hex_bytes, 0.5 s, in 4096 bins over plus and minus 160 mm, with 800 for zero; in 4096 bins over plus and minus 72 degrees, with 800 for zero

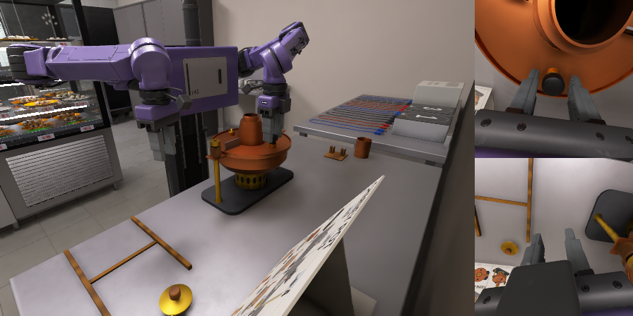R -183 234 554, 0 100 0, 38 0 92, 32. L 102 244 697, 0 100 1, 64 -1 76, 42. Base. Camera 455, -1 41 91, 100 2 0

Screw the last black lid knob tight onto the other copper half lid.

800800800800800800A848D498C5A780480270F8CE800800800
